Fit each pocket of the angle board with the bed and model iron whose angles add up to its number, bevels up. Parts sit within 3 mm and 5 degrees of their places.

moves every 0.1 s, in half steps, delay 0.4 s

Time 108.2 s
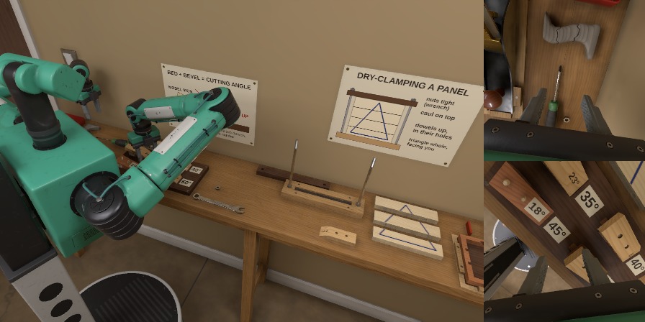C538 R411694500499600501582500558054e486609452 L329686571500600500536500593054e249639524

R597502456500540500500e547496414
R597502456501540498500
R597502456499540498500
R599504455498540499500
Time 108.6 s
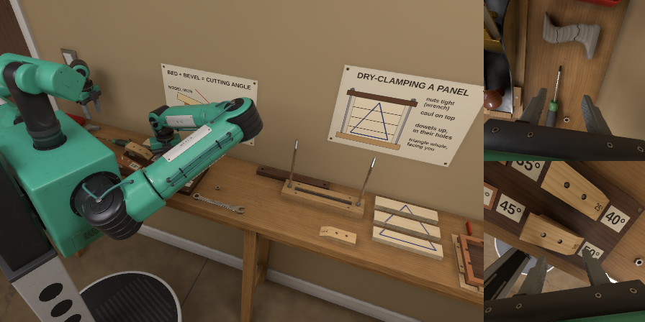C538 R437695489499600501597500525054e505608429 L329686571500600500536500593054e249639524

R599504457500542500500e530508409
R599502457500542500500e522508413
R599502457501540498500e518512415
R599502457501540498500e513512418
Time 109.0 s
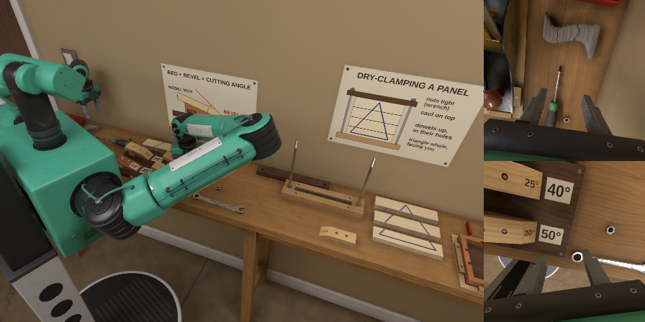C538 R456696481500600501600500498054e512608414 L329686571500600500536500593054e249639523

R597502456498540499500
R597504456498540499500
R599504457500540500500
R599502457500540500500
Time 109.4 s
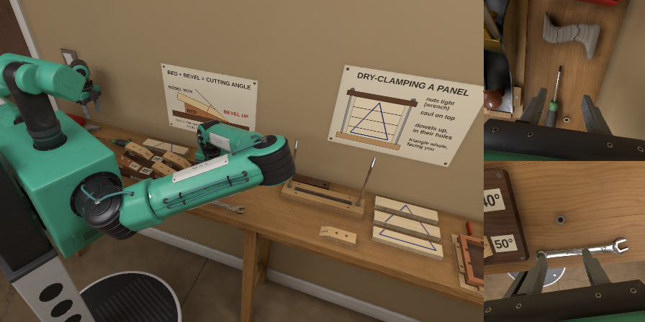C538 R481697470500600501593501463054e518611388 L329686571500600500536500593054e249639523

R599502457501542498500e503536442
R599504457501542498500e502536446
R597504456498540499500
R596504458498540499500
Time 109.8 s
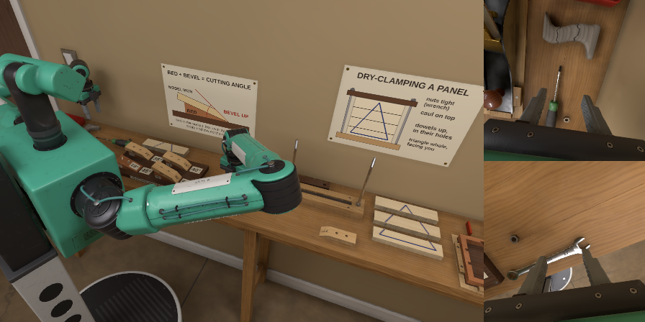C538 R503698461499600501577501436054e519617371 L329686571500600500536500593054e249639523

R598504459501540498500
R599502457501540498500
R597502456500540500500
R596502458500540500500
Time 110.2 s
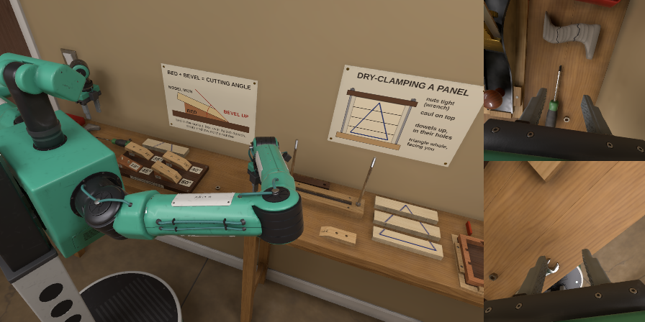C538 R522699453500600500556501417054e519622362 L329686571500600500536500593054e249638523

R598502459499542498500
R598504459499542498500
R599504457500540500500
R596502458500540500500
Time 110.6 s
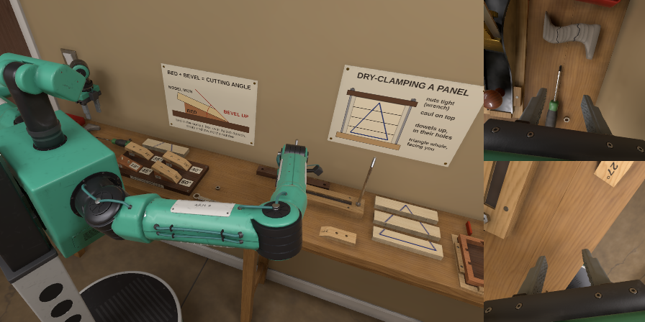C538 R544700444499600500527501404054e519626356 L329686571500600500536500593054e249638523

R596502458501540498500
R589502462501538498500
R574502468501532498500
R550500480499520498500
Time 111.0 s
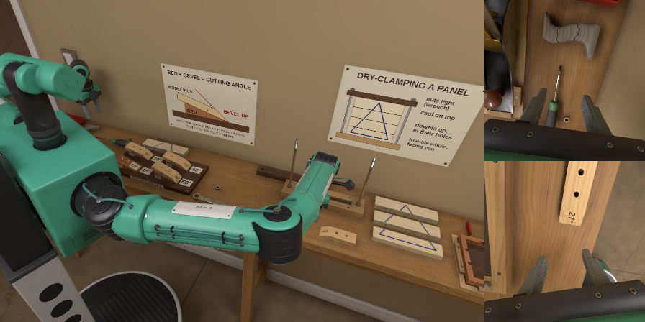C538 R570701433499600500492500400054e520629357 L329686571500600500536500593054e249638523

R521498492499508498500
hold
hold
hold
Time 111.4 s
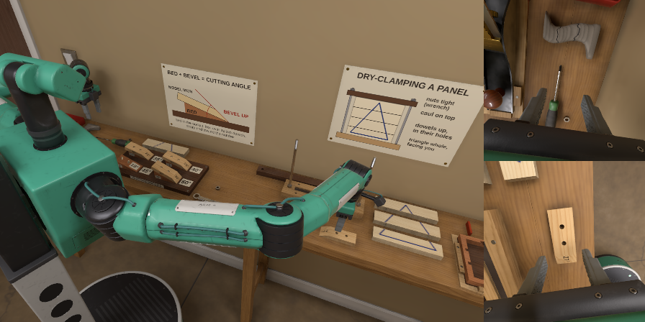C538 R586702426499600500467500406054e521631362 L329686571500600500536500593054e249638523

hold
hold
R498498501
hold
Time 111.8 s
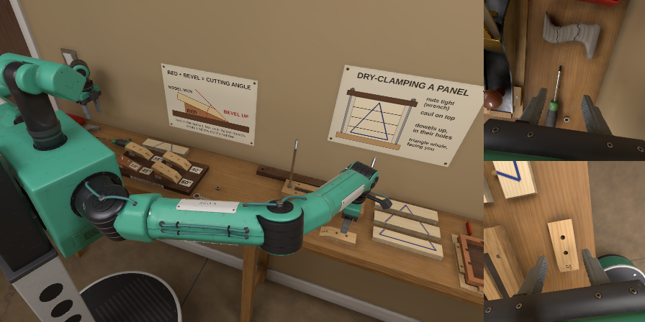C538 R589702425500600500464500407054e521631363 L329686571500600500536500593054e249638523

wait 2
R499520498
R497544497
R499556498501500502500
R499558498
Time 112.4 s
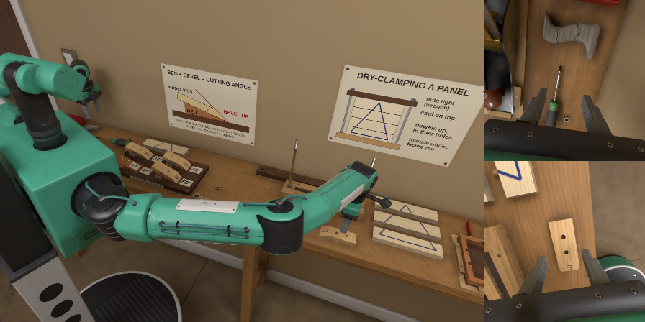C538 R589702425500600500464500407054e521631363 L329686571500600500536500593054e249638523

R499544498
R498526499
R498510499
hold
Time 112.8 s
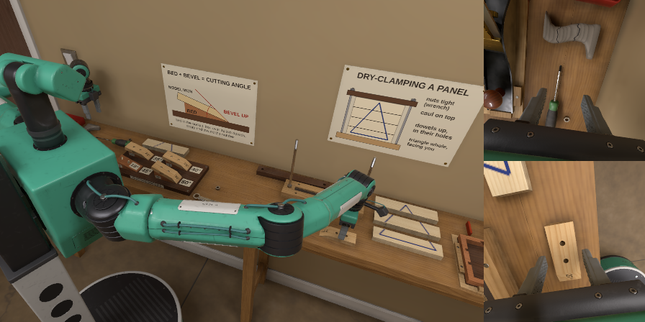C538 R589712425499600500464500407054e522634364 L329686571500600500536500593054e249638523

hold
R498498499500500500460
R498498499500500500460
R498498499500500500460
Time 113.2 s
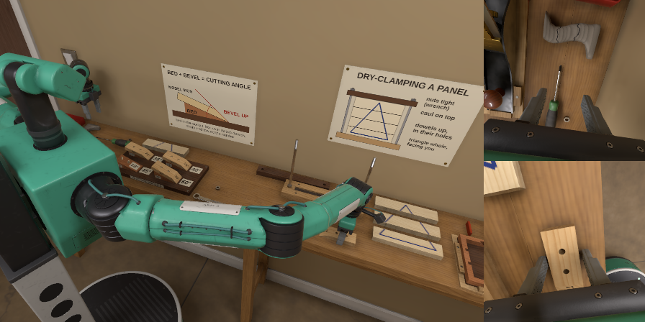C538 R589718425499600500464500407054e522637365 L329686571500600500536500593054e249638523

R499498498501500498490
R499498498501500498490
R499498498500500500490
hold
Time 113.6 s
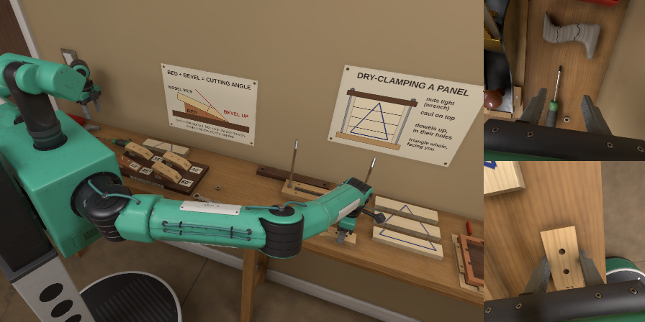C538 R589718425499600500464500407043e522637365 L329686571500600500536500593054e249638523

hold
hold
hold
R498468499
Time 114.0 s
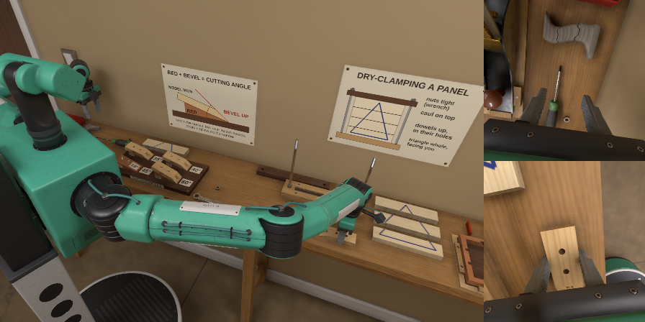C538 R589718425500600500464500407043e522637365 L329686571500600500536500593054e249638523

R494438500500498500500e499472498
R470428510499484498500
R439434523499470498500
R419450532499462496500
R409468537499458496500
R404478540499458498500
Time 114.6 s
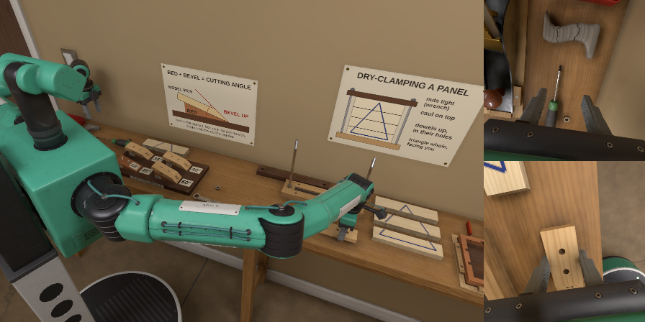C538 R589711425500600500465500406043e522634364 L329686571499600500536500593054e249639523

R402484539501460498500
R400488540501460498500e496488493
R400488540501458498500e499486504
R400488540501458496500e500490506
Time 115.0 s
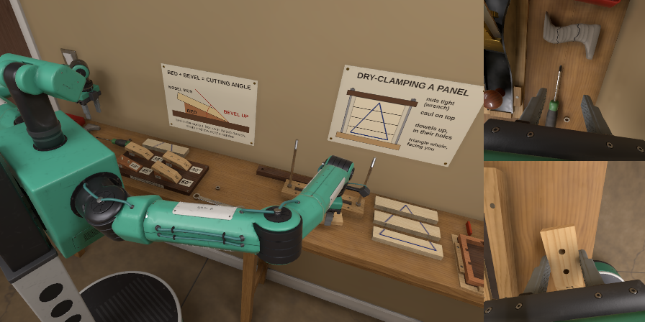C538 R572700432503600500491500400043e519629356 L329686571500600500536500593054e249639523

R402490541501458496500e502492513
R401490543502458499500e504488522
R402490541502458499500e504488526
R400490540503458497500e505486533
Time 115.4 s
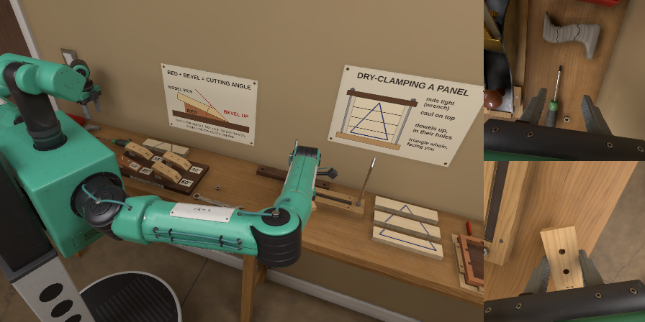C538 R551697441506600501523500403043e518627354 L329686571500600500536500593054e249639524

R400490540503458497500
R402490541502460499500
R402490541502460499500
R402490541504458499500e504480556
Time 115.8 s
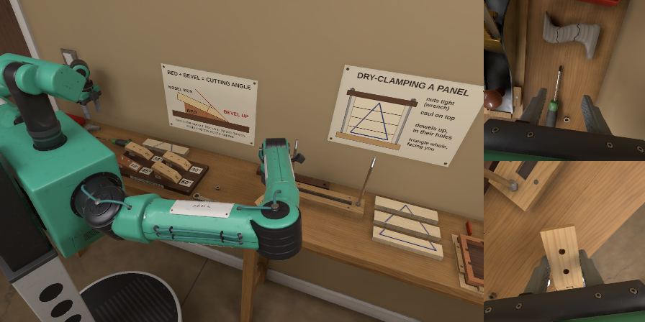C538 R526695452508600505556500417043e519623359 L329686571500600500536500593054e249639524

R400490540504458499500e503478559
R400488540504460499500e500480567
R402490541504460499500e500484569
R402490541504458499500e496482576
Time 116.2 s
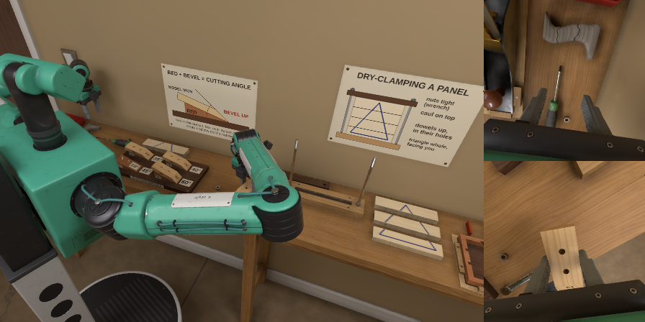C538 R504693462508599510580499439043e520620369 L329686571500600500536500593054e249639524

R400490540504458499500e492482579
R400488540506458502500e488486580
R400490539504458501500e485486583
R400490540504460501500e482488586
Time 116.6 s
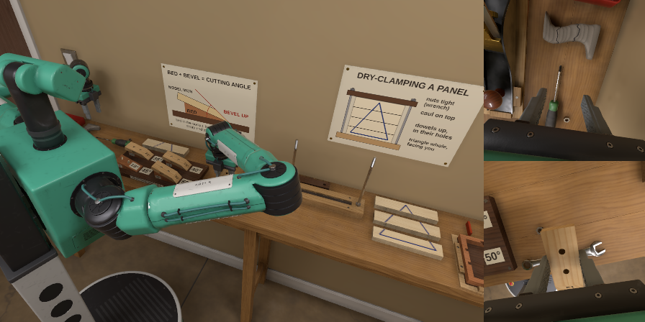C538 R482691472506599515595500468043e520615385 L329686571500600500536500593054e249639524

R402490541506460502500e476492587
R400488539506458502500e472494585
R400488539506458502500e468496584
R400490539506460502500e461500586
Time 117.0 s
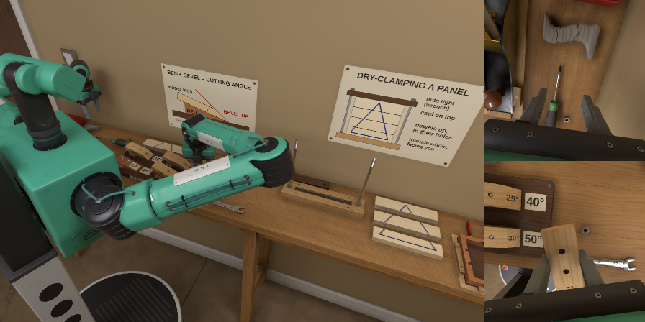C538 R459689481500598518600500500043e516612404 L329686571500600500536500593054e249639524

R400490539506460502500e457504585
R398490538503458503500e456506583
R398490538503458503500e450508583
R400494539505460504500
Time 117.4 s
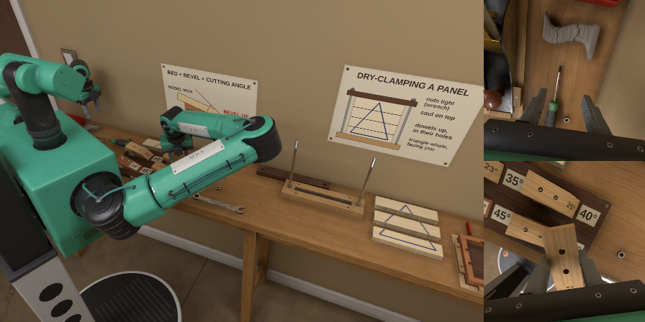C538 R437687491493598521595500531043e508610424 L329686571500600500536500593054e249639524

R400500539505458504500
R401510537505458504500
R402520535503460505500
R408536533503460505500
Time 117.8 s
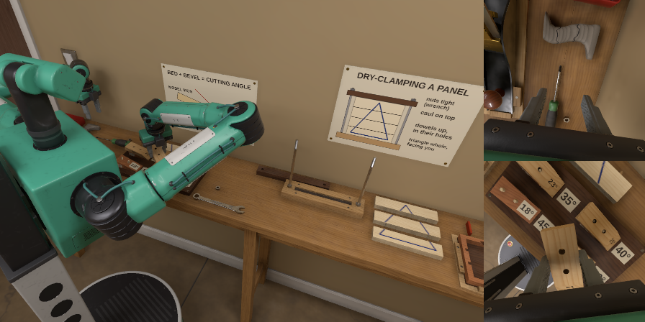C538 R414685500485597520580500560043e497612442 L329686571500600500536500593054e249639524

R420552528503460505500
R447560517503466503500e460552542
R470558508503476503500e478544525
R487536500503488503500
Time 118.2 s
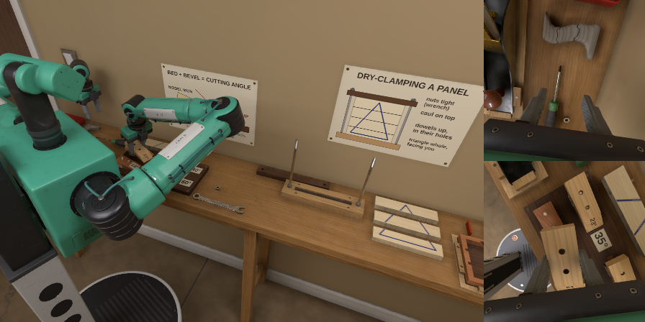C538 R394688508478596516560500580043e487617455 L329686571500600500536500593054e250639524

R499510498502496501500
hold
R501498498
R501500498
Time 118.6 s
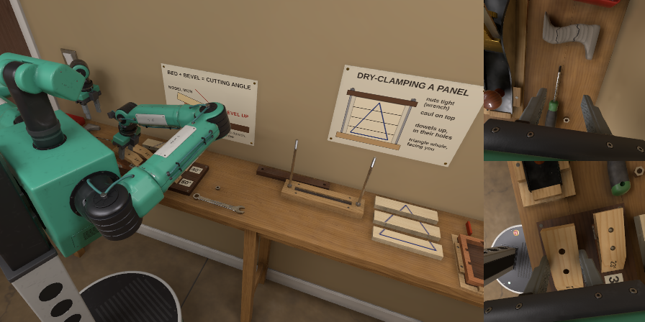C538 R381700513472595511538500593043e478628465 L329686571500600500536500593054e250639524

R501502498
R501506496499500498500
R499508498
R496508499
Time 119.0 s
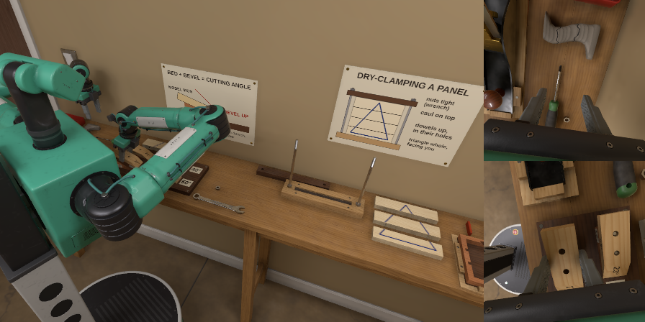C538 R381702513471595512536500593043e477630465 L329686571500600500536500593054e249639524

R496506499
R497508497
R497514497
R496516499
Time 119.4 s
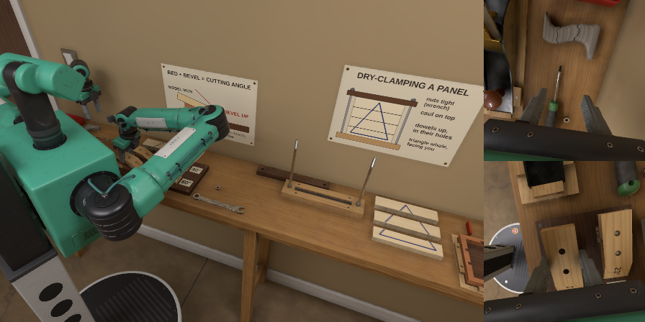C538 R381703513472596511536500593043e477630466 L329686571500600500536500593054e249639524

R496510499
hold
hold
R499502498500500500511
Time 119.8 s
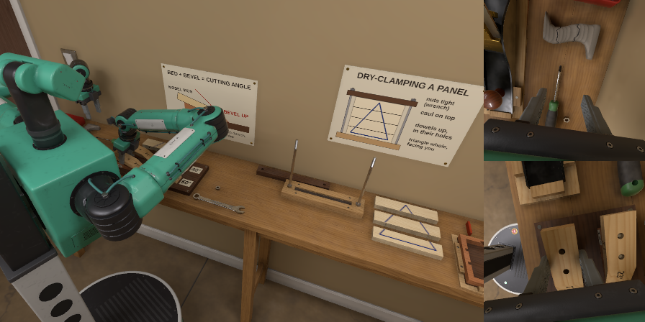C538 R380706513472596511536500593043e475632467 L329686571500600500536500593054e250639524

hold
hold
hold
R504486495
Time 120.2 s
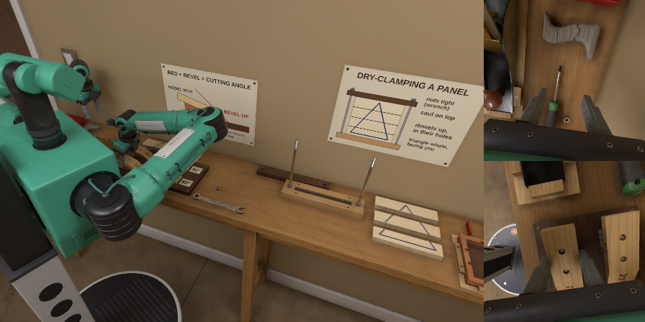C538 R379707513472596511536500593054e475632467 L329686571500600500536500593054e250639524

R511466493
R511448493498500493500
R506434495493500481500
R501426496489500474500
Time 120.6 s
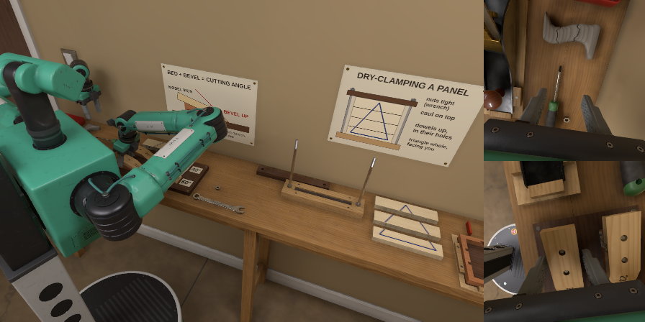C538 R380707513472596511536500593054e475632467 L329686571500600500536500593054e250639524

R499424496488500471500
R501432496491500474500
R503446497493500481500
R503464497495500488500
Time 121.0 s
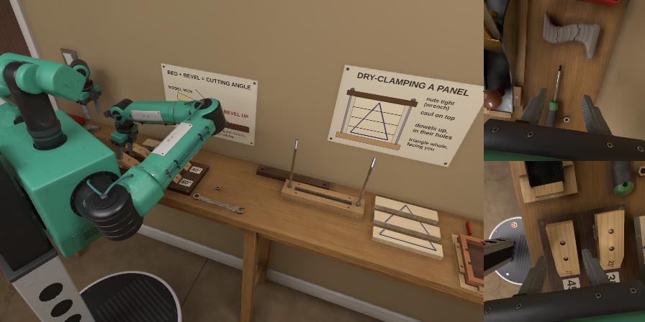C538 R381693513484599506536500593054e471621467 L329686571500600500536500593054e249639524

R501484496498500493500
R499496496
hold
hold
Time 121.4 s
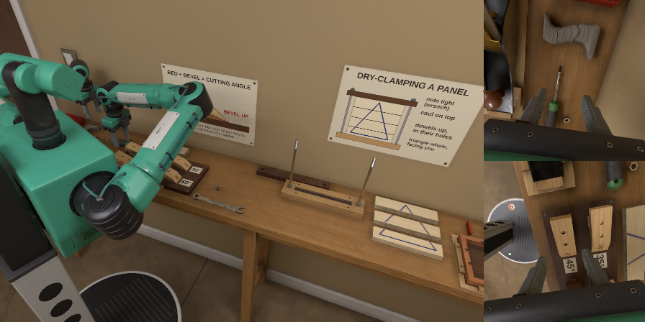C538 R381681513499600501536500593054e463611468 L329686571500600500536500593054e250639524

hold
hold
R501498496
hold
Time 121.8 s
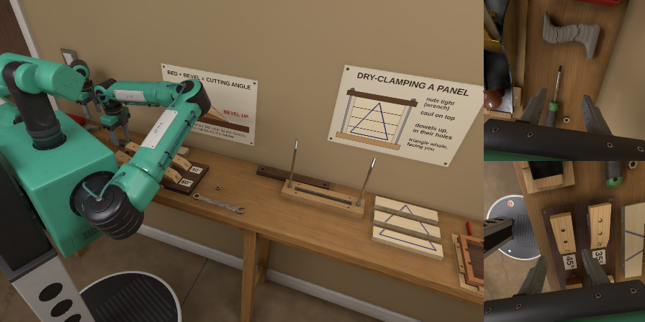C538 R381681512500600500536500593054e462610468 L329686571500600500536500593054e250639524

R501498496
hold
hold
hold
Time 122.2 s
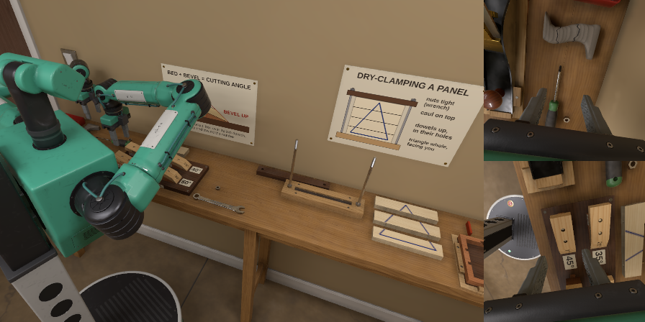C538 R382681512500600500536500593054e462610468 L329686571500600500536500593054e250639524

hold
hold
hold
hold
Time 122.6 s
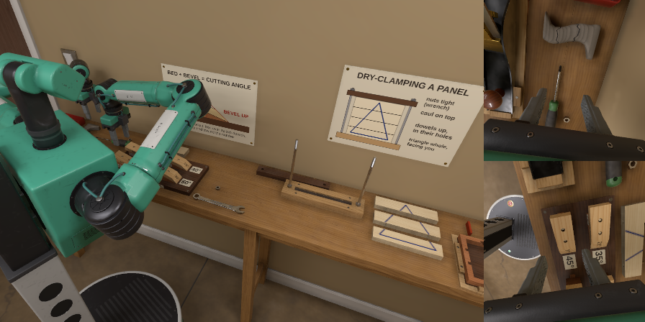C538 R382681512500600500536500593054e462610468 L329686571500600500536500593054e250639524

done
